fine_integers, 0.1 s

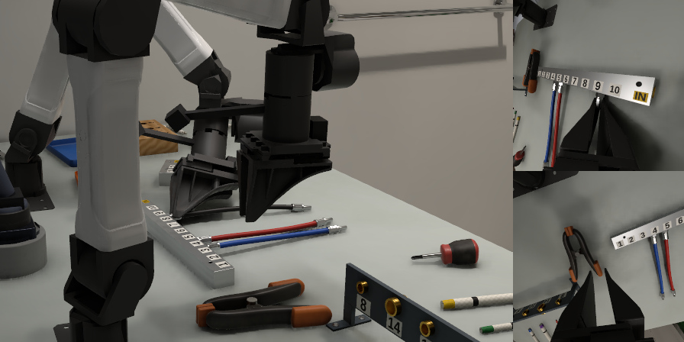R 267 -208 920, -3 0 -100, 7 100 0, 21. L 257 71 820, -30 -64 -71, -9 76 -64, 10. Camera -97 -1124 1278, 36 88 -30, 93 -37 2
26658,-20839,91961,-1076,-31146,15,2092,25728,7054,82011,-292,-26425,9910,1010

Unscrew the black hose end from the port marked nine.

26665,-20835,91968,-1073,-31147,14,2101,25728,7044,82024,-124,-26559,9391,10
